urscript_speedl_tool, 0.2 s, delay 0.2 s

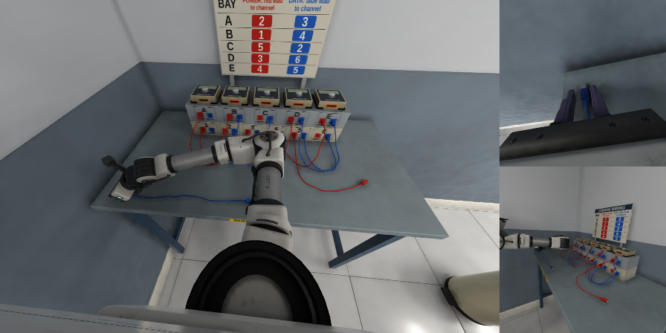R -478 512 315, -80 59 4, 5 0 100, 28. Base. Head 5 50. Camera 541, 0 76 64, 100 0 0

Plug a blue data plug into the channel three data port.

speedl(in_tool([-0.012, 0.002, 0.008, 0.02, -0.02, 0.00]), a=5)
rq_move(190)
set_base([0.000, 0.000, 0.00])
set_head([0.00, 0.00])
